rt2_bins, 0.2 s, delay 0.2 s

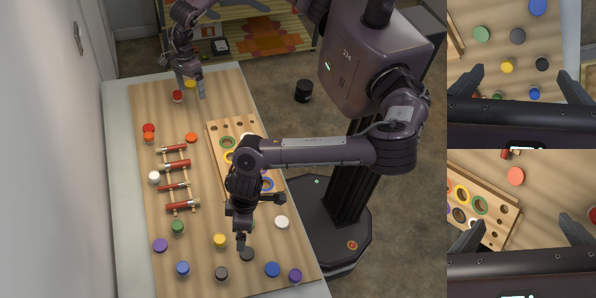R 526 -259 168, -4 34 -94, 41 -85 -33, 110. L 545 322 209, 0 0 -100, 39 92 0, 110. Base. Camera 758 803 1204, -20 -59 -78, -95 31 0

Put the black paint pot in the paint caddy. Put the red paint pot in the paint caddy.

0 132 115 136 111 125 127 0 128 128 128 128 128 128 0 128 128 128
